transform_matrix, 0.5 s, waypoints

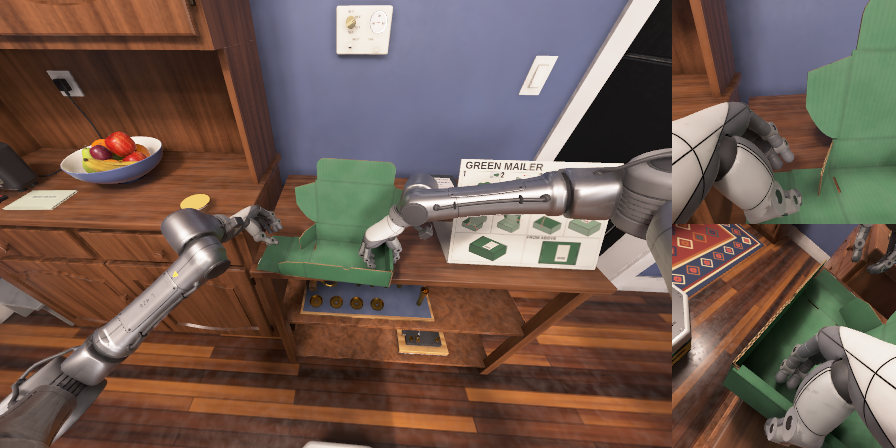R 609 -96 833, 0 -24 -97, -1 97 -24, 42, tips 14 22 134, 25 80 136, 7 82 135, -11 81 131. L 630 210 901, 20 -56 -80, -98 -16 -13, 32, tips 15 -27 134, 25 -75 136, 7 -75 135, -12 -75 131. Base. Camera 166 7 1365, 74 5 -67, 7 -100 0
right matrix: -1.000 -0.013 0.000 0.609 -0.012 0.970 -0.242 -0.096 0.003 -0.242 -0.970 0.833; gripper: 0.042; thumb: 0.014 0.022 0.134; index: 0.025 0.080 0.136; middle: 0.007 0.082 0.135; ring: -0.011 0.081 0.131
left matrix: 0.054 -0.978 0.201 0.630 -0.812 -0.160 -0.561 0.210 0.581 -0.133 -0.803 0.901; gripper: 0.032; thumb: 0.015 -0.027 0.134; index: 0.025 -0.075 0.136; middle: 0.007 -0.075 0.135; ring: -0.012 -0.075 0.131
base: 0.000 0.000 0.000

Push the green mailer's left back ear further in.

right matrix: -1.000 -0.012 0.001 0.609 -0.012 0.970 -0.243 -0.094 0.002 -0.243 -0.970 0.821; gripper: 0.070; thumb: 0.011 0.008 0.134; index: 0.025 0.094 0.136; middle: 0.007 0.094 0.135; ring: -0.012 0.094 0.131
left matrix: 0.054 -0.978 0.202 0.630 -0.813 -0.160 -0.560 0.210 0.580 -0.134 -0.803 0.901; index: 0.025 -0.074 0.135
